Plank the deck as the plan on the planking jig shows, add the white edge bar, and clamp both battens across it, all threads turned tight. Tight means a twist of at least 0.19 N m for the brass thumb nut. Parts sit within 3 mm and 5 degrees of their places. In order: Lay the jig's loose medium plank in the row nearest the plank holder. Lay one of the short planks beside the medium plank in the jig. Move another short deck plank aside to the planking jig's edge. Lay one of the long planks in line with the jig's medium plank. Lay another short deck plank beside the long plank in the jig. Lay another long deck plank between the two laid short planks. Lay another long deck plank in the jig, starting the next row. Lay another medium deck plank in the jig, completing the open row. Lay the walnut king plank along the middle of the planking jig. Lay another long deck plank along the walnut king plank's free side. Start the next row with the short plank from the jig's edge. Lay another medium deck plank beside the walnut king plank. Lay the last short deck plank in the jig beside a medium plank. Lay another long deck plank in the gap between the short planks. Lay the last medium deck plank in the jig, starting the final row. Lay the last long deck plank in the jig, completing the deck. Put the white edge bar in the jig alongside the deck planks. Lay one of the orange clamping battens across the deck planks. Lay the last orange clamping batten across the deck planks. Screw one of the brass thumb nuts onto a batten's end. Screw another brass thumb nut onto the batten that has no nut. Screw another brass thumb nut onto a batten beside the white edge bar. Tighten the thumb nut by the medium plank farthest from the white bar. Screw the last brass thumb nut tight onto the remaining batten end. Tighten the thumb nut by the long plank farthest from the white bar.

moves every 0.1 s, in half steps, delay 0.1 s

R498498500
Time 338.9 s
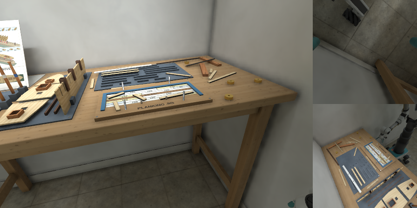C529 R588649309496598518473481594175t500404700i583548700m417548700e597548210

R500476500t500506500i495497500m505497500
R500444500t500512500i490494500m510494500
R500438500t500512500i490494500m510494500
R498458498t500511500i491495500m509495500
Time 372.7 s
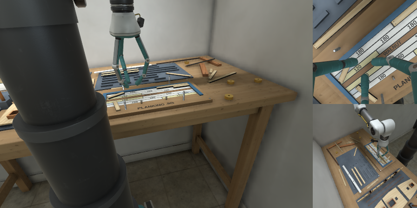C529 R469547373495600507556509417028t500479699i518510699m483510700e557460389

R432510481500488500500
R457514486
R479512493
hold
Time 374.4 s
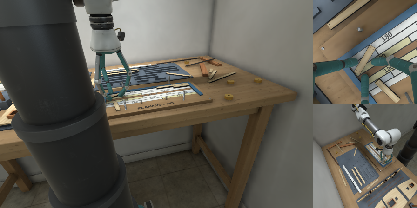C529 R460556371494600507560510421028t500479699i518510699m483510699e548467389

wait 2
Rt500504500i496498500m504498500
hold
Rt500504500
Rt500504500i496498500m504498500
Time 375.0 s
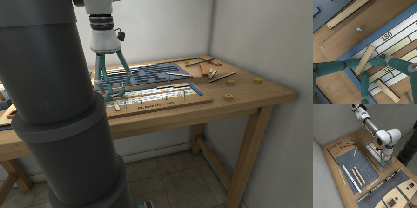C529 R460556370494600507560509421021t500483699i515508699m486508699e548467389

Rt500504500
Rt500504500i496498500m504498500
Rt500499500i496498500m504498500
hold
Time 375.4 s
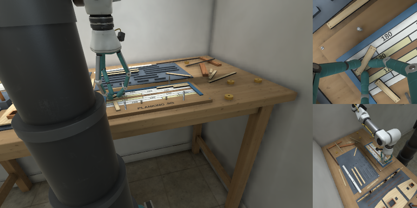C529 R460556370494600507560510421014t500486700i511506699m489507699e548467389

Ri496498500m504497500
Ri496498500
Rm504497500
Ri496497500m504497500
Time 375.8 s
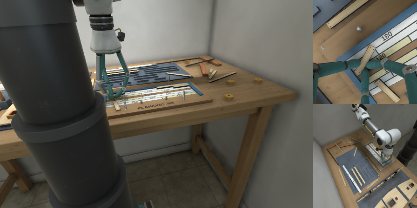C529 R460556370494600507560510421010t500484700i507505699m492505699e548467389

Rm504497500
Ri496497500m504497500
Rt500505498i495497497m505497497
Rt500509498i491495496m509494496
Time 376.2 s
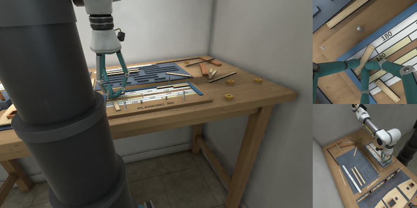C529 R460556370494600507560510421007t500483700i505503700m495503700e548467389

R498492502t500509497i490494495m511494495
R499472504t500508498i489494495m512493495
R500450518500508500500t500509497i487493494m513493494
R502430543500518498500t500510497i486492494m514492494
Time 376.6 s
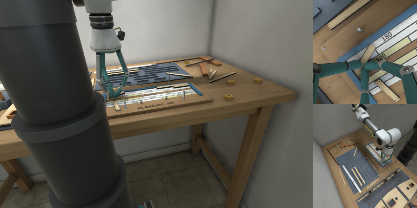C529 R460553371494600507560510420003t500487699i504503699m496502699e549466390

R503434579498532498500t500511496i485491493m515491493e515458522
R505458614498546498500t500510496i486495494m515488492e515458520
R503488630496550497500t500510497i487496495m513488493
R504512622498546500500t500496502i502504503m496497501
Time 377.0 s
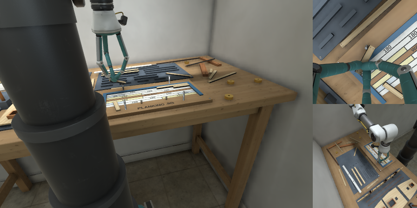C529 R461544386496600507542508410002t500488698i500497696m500507698e550460394

R503526595498534500500t500500501i500503501m500493499
R502536561500522500500t500507498i492499498m508489496
R500532532500512500500t500504500i502504502m500495500
Rt500504500i502505502
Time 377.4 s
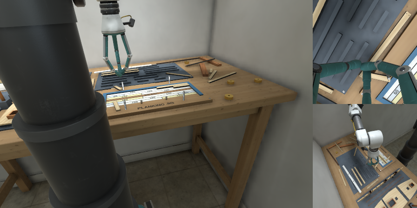C529 R461549402498600506523506403002t500487699i500496697m498505699e549460394

R497506504502502500500t500504500
R498500498t500506499
Rt500506500
Rt500506500
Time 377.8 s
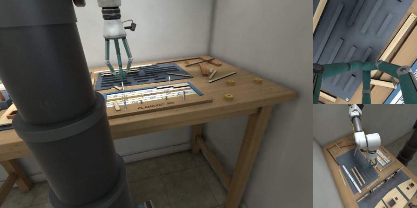C529 R461551403498600507522507403000t500490700i502499699m495506701e549461393

R498498498t500503500i504503501m499498499
R498488500t500496499i508505500m495502498
R497474504t500490499i512507500m491505499
R495470525t500488500i512507500m489506500
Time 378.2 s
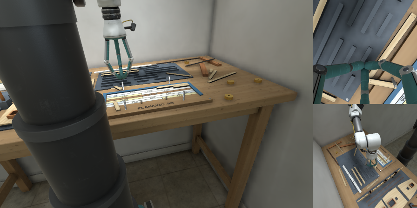C529 R461550404498600507522507403007t500489700i508505699m491505699e549460394

R490476555t500492500
R487486583502500500500
R482492603
R482496604
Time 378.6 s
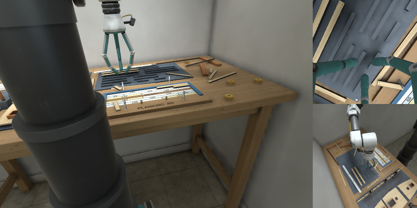C529 R460547414498600507522507403029t500479700i518510700m482510700e546458397

R483498595502500500500
R488504571
R492512547
R495514525
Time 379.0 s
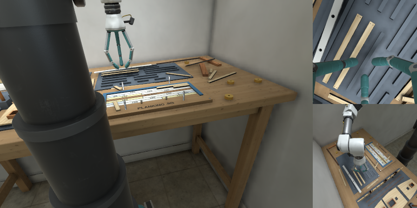C529 R457547430498600507522508403029t500479700i518510700m482510700e541458399

hold
hold
R498498498502500500500
hold
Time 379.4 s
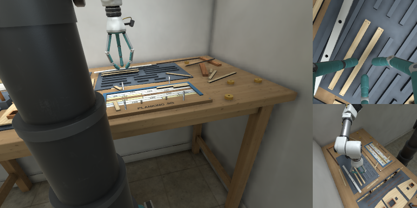C529 R456549433498600508522508403029t500479700i518510700m482510700e541458399

hold
R498504498
R498514498
R498522498
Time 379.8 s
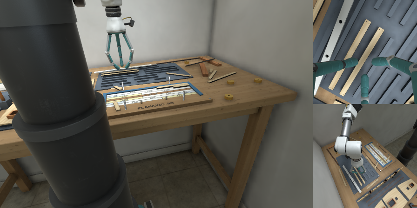C529 R456549433498600508522509403029t500479700i518510700m482510700e540458399

R498524498
R498522498
R498520500
R498514500
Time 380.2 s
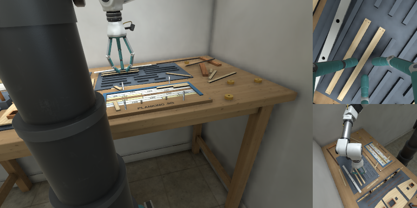C529 R456554433498600508522508403029t500479700i518510700m482510700e539460399

R498510500
hold
hold
hold
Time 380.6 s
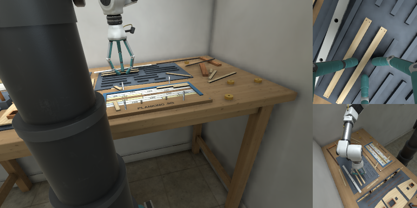C529 R456556433498600508522509403029t500479700i518510700m482510700e539461398

Rt500502500i499499500m502499500
Rt500506500i495497500m505497500
Rm505497500
Rt500506500i495497500m505497500
Rt500506500i495497500m505497500
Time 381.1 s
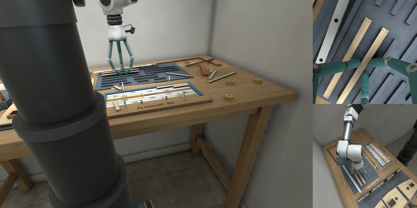C529 R456556433498600508522509403018t500485700i513508700m487507700e539461398

Rt500501500i495497500m506497500
Rt500500499i495497499m506496499
Ri495496499m506496499
Ri495496499m506496499
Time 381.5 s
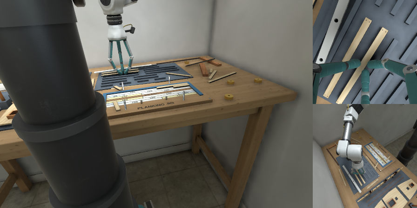C529 R456556433498600508522509403010t500484700i508505700m493505700e539461398

Ri496497500m505496500
Ri496497500
Rt500502499i498498499m503497498
Rt500508498i491495496m510494495
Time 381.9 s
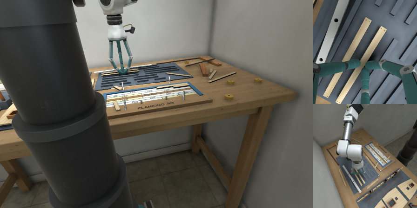C529 R456556433498600508522509403005t500485699i506503700m495503700e539461398

Rt500510497i488494495m513493494
Rt500510497i487494495m513493494
R501486492t500511496i486493494m514492493
R502470488t500512496i485493493m516491493
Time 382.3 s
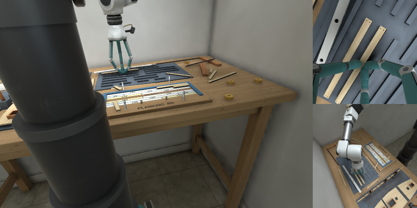C529 R456555433498600508522509403002t500487699i505502699m497502699e539461398

R508446473t500513495i484492492m517491492
R514430454498500498500t500514495i483491492
R529438421496500497500
R541462389495500495500m518490492
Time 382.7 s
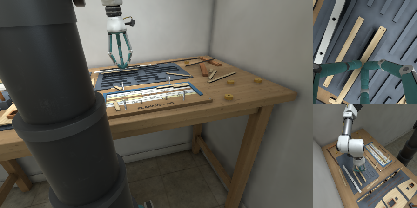C529 R459545426498600508522508403002t500487699i505502699m497502699e545457398

R551484366493500495500e562490472
R552494356493500495500e559492470
R552498356493500495500
R552500358493500495500
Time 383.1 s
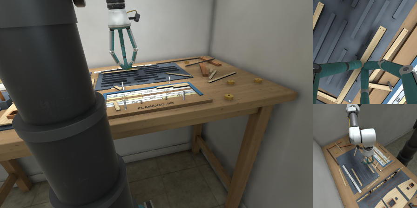C529 R468544402501600505522504403002t500487699i505501699m497501699e555456393

R548504371
R541508389495500495500
R529518417
R518528444
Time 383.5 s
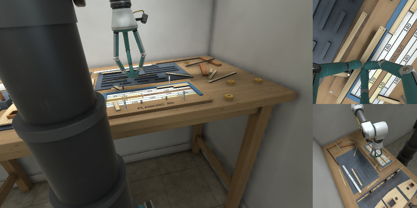C529 R477545382503600502522501402002t500487699i505501699m497501699e561458387

R508526471
R504516486498500500500
hold
hold
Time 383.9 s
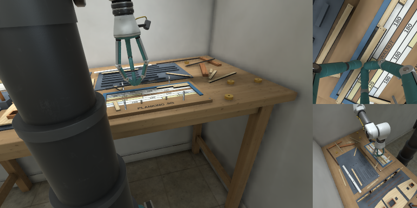C529 R478549378503600501522500402002t500487699i505501699m497501699e562459386

hold
R498510498502500500500
R498522498504502501500
R498528498
R496524497
